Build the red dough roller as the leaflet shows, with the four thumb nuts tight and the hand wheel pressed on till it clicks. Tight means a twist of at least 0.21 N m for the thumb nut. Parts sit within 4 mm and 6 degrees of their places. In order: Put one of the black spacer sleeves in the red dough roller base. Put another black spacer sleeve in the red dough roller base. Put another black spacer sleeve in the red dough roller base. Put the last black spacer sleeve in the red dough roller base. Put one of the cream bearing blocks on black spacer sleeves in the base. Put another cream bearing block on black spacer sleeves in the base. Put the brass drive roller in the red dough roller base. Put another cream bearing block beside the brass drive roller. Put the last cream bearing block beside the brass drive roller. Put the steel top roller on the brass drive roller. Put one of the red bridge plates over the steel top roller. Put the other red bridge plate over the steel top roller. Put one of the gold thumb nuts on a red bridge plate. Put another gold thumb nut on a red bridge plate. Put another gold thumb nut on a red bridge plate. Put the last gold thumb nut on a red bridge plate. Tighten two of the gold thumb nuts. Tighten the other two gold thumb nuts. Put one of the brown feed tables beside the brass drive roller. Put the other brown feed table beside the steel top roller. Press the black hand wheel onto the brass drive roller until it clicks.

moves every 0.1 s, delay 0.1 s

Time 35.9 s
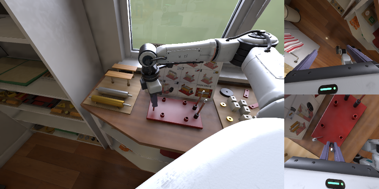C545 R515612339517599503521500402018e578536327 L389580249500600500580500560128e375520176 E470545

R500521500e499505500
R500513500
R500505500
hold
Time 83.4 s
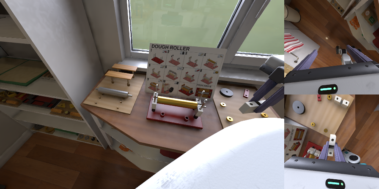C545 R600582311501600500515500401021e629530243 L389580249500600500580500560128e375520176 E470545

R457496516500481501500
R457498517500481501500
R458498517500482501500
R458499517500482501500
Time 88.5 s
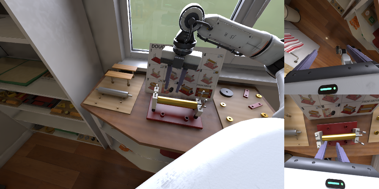C545 R535585339499600500588501453038e601539315 L389580249500600500580500560128e375520176 E470545

R546501484499531499500
R547502484499532500500
R546501484500532500500
R546501484500532499500e527499455
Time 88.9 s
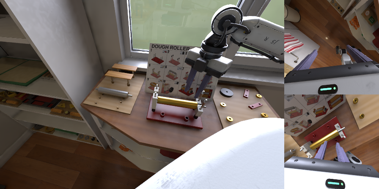C545 R555586332499600500556501417038e617538298 L389580249500600500580500560128e375520176 E470545

R546501485499531499500e522501456
R545501485499530500500e518502455
R542501486500529500500
R539502486500527499500e510495458
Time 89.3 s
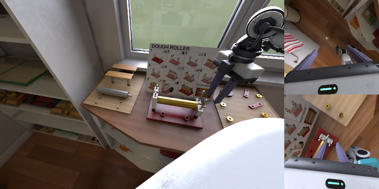C545 R575586325499600500512500401038e627538277 L388580249500600500580500560128e375520176 E470545

R538501487499526499500e507490460
R539501487499527500500e504485458
R542501486500529500500e501485457
R545500485500530499500e499489459
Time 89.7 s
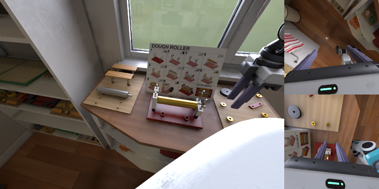C545 R595586319499600500465500406038e630532253 L389580249500600500580500560128e375520176 E470545

R546501485500531499500e497493463
R546501485500532499500e496496466
R546501485500532500500e495497471
R546502485500531500500e495499476
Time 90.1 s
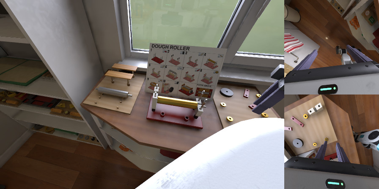C545 R613587313500600500429500429038e629530241 L389580249500600500580500560128e375520176 E470545

R547506486499531499500
R546509488500531499500
R544513492500531499500
R542517495500529499500
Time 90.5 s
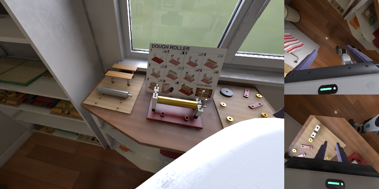C545 R635591306499600500403499476038e627529232 L389580249500600500580500560128e375520176 E470545

R539523500500523499500e502507504
R535528503500518499500
R531532507500513499500
R526533510500509499500
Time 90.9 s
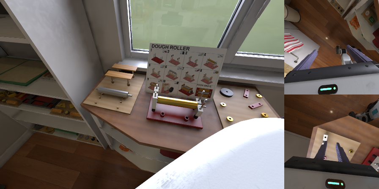C545 R651603307499600500400499506038e628532236 L389580249500600500580500560128e375520176 E470545

R519529510500505499500
R513521509
R507511505
R502503502
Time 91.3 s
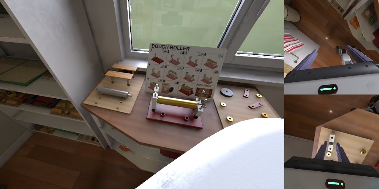C545 R658612310500600499401500510038e630535241 L389580249500600500580500560128e375520176 E470545

hold
hold
R499511500e500509498
R499522500e501511502
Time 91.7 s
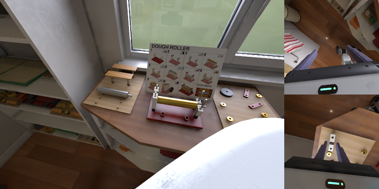C545 R658614310500600500401500510038e630537241 L389580249500600500580500560128e375520176 E470545

R500523501
R500518501
R500510500
hold
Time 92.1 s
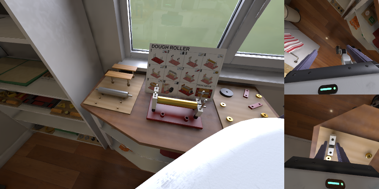C545 R657622310500600500400500510038e630539242 L389580249500600500580500560128e375520176 E470545

hold
hold
R500500500501500500462
hold
hold
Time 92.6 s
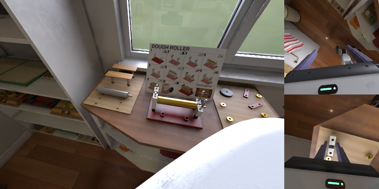C545 R658622310500600500400500510038e630539242 L389580249500600500580500560128e375520176 E470545

hold
hold
hold
R496492501
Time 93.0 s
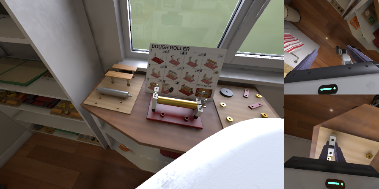C545 R657622310500600501400500510021e630539242 L389580249500600500580500560128e375520176 E470545

R490480503
R480473505
R467472508499501501500e499492497
R458475511e500495502
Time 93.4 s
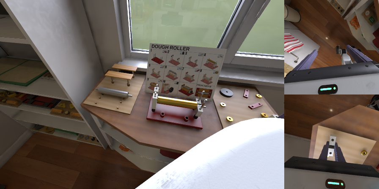C545 R653615312500600501401500510021e629536240 L389580249500600500580500560128e375520176 E470545

R454478512500502500500e500494503
R453479512500502500500e501496507
R453480512500502501500
R454481513
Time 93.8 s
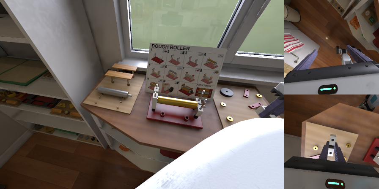C545 R633605317501600500401501513021e630534241 L389580249500600500580500560128e375520176 E470545

R454482512499502501500
R453481513500502501500
R453481513500502501500e501500525
R453481512500502501500e500503530
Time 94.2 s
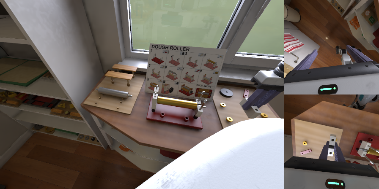C545 R610595323500600500401500516021e630532252 L389581249500600500580500560128e375521176 E470545

R453481512500502501500e499504533
R453481512500502500500
R453483512499502500500
R454485512
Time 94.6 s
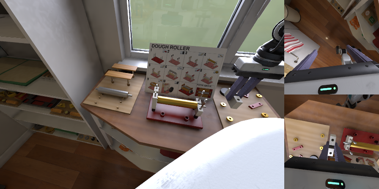C545 R592587328500600500402500519021e630532264 L388580249500600500580500560128e375520176 E470545

R457487512500501501500
R464493510
R473500507500501501500
R484504504
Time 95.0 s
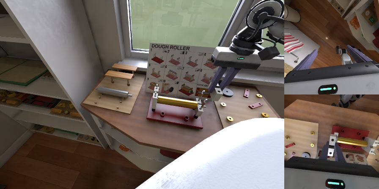C545 R574582333500600500402500520021e625534282 L389580249500600500580500560128e375520176 E470545

R493502502
hold
R500500500
hold
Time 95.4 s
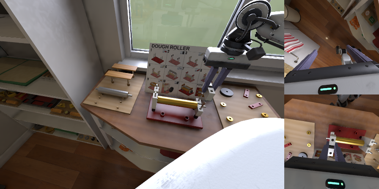C545 R569583334500600500402500521021e624535286 L389580249500600500580500560128e375520176 E470545

R501502500
R501504500501500499500
R500506500
R500508500
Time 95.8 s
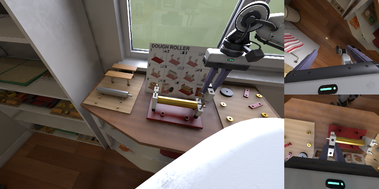C545 R569585334500600501402500521021e624535285 L389580249500600500580500560128e375520176 E470545

R500513500
R500519500
R500524500
R500528500
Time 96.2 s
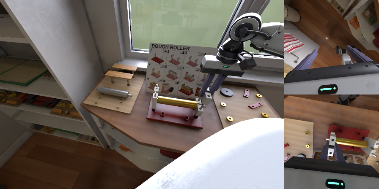C545 R569593334501600501402500521021e625534284 L389580249500600500580500560128e375520176 E470545

R500526500
R500519500
R500511500
R500505500
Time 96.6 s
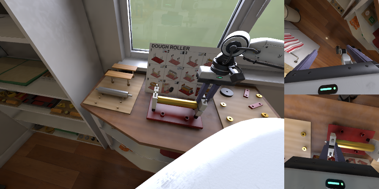C545 R569602334500600501402500521021e625534283 L389580249500600500580500560128e375520176 E470545

hold
hold
R500500500500501500535
hold
hold
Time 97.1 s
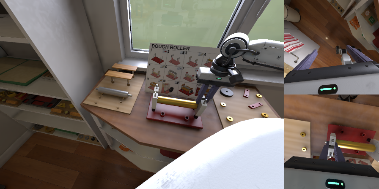C545 R569602334500600501402500522021e625534283 L389580249500600500580500560128e375520176 E470545

hold
hold
hold
R500491500
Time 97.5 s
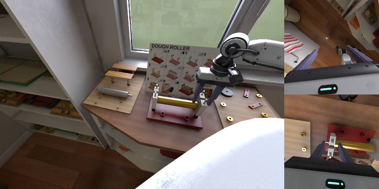C545 R569602334500600501402500522056e625534283 L389580249500600500580500560128e375520176 E470545

R500475500
R492465503501498500500
R476465508501494500500
R463473513501490499500
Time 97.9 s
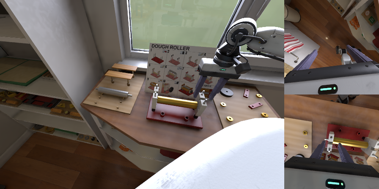C545 R565589336500600502402500518056e622535289 L388580249500600500580500560128e375520176 E470545

R455484516502486499500
R451492517503483500500e468510545
R449496518504480500500e467507540
R448499518505479501500e464506536
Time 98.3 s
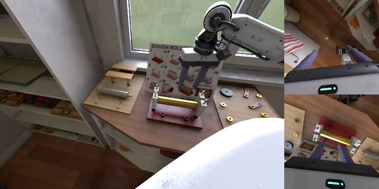C545 R547585342500600505400500497056e613540304 L389580249500600500580500560128e375521176 E470545

R448500518505479501500e463506532
R448499518505478501500e463504528
R447499518505478502500
R447500518504479503500
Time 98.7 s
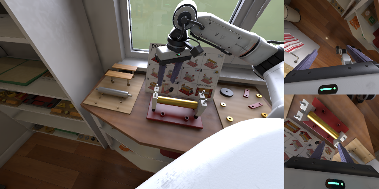C545 R521584351496599512408501460056e591542321 L389580249500600500580500560128e375520176 E470545

R447500518504479503500
R447499518504479503500
R447499517504478504500
R447501517504478504500
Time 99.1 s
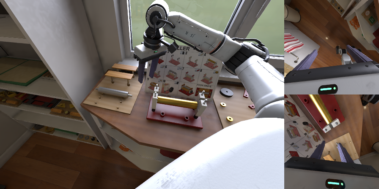C545 R500584358489598514423500436056e578543327 L389580249500600500580500560128e375520176 E470545

R448503517504479504500
R448508517503479504500
R449514516503479505500
R453523514503480505500
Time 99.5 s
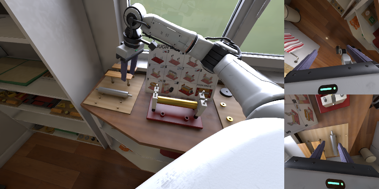C545 R475587366478597512451500413056e556544331 L389580249500600500580500560128e375520176 E470545

R460531512502482505500
R468537510502486504500
R475541508502491503500
R483539506501495502500
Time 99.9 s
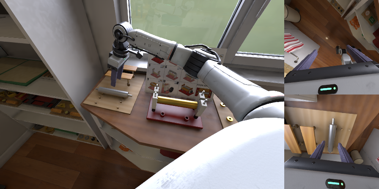C545 R459602370471595508472500404056e545550330 L389580249500600500580500560128e375520176 E470545

R490532504
R495521503
R498510501
R500502501
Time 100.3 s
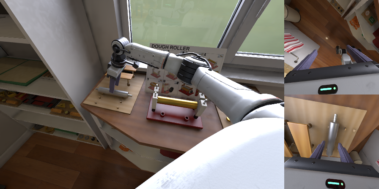C545 R456612371470595508473500404056e542554329 L389580249500600500580500560128e375520176 E470545

hold
hold
hold
R497508501
R495517501
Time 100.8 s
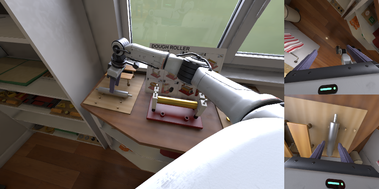C545 R456613371470595508473500404056e541555329 L389580249500600500580500560128e375520176 E470545

R493522501500499500500
R493521502
R495517502
R496512501
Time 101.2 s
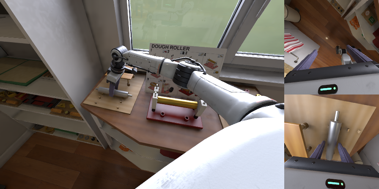C545 R453621372470595508474500403056e538557328 L389580249500600500580500560128e375520176 E470545

R498507500
hold
hold
hold
R500500501500500500460
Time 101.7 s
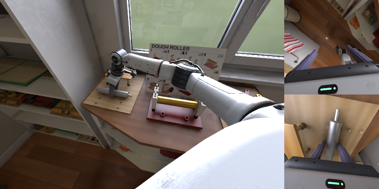C545 R453624372470595508474500403056e537559327 L389580249500600500580500560128e375520176 E470545

R500500501500500500460
R500499500500500500460
R500499500500500500460
R500500500500500500490
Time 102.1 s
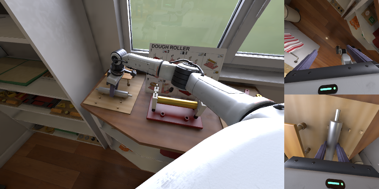C545 R453624372470595508474500403039e537559327 L389580249500600500580500560128e375520176 E470545

R500500500500500500490
R501491499500500500490
R503476496
R507460491
R514452482
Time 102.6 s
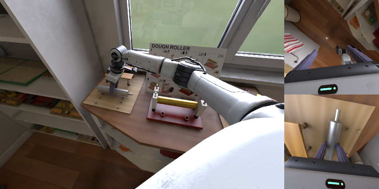C545 R455615370470595508474500403039e541555328 L389580249500600500580500560128e375520176 E470545

R519451477
R521452475
R524455476
R528458476
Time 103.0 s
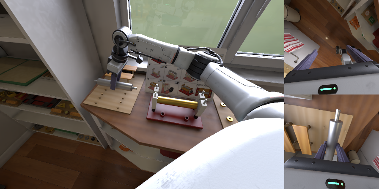C545 R464595360470595509474501404039e553549331 L389580249500600500580500560128e375520176 E470545

R535465477
R542472479499499500500
R548480482499498500500
R552488485
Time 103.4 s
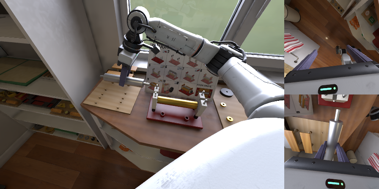C545 R481583351470595508475501403039e570545329 L389580249500600500580500560128e375520176 E470545

R554495487
R555500489499499499500
R554502491
R554504491500498500500
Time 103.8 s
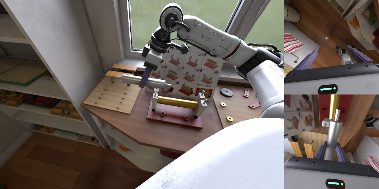C545 R502583346470595508476500403039e587545323 L389580249500600500580500560128e375520176 E470545

R555504491
R555504492
R552506492499499499500
R549508492
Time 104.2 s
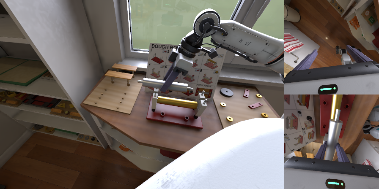C545 R528586342470595507478500402039e613541303 L388580249500600500580500560128e375520176 E470545

R541511493
R529513495500500500500
R516510497
R506504499
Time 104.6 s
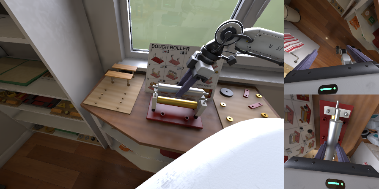C545 R542591340469595507479500402039e621535290 L388580249500600500580500560128e375520176 E470545

R501499500
hold
hold
R500501500
R499504500
